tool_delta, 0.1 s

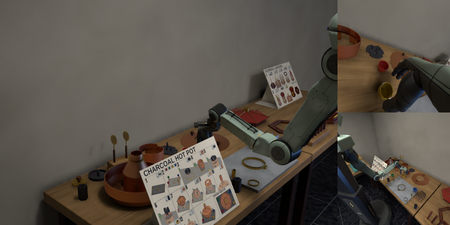R 191 787 1686, 0 100 0, -18 0 98, 77, tips 19 8 149, 31 104 150, 8 104 150, -14 48 79. Base. Camera 872, 1 34 94, 100 -2 0

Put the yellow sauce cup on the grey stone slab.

R500500506500500500496t500503500i500497500m500496500r500500500 B500500500
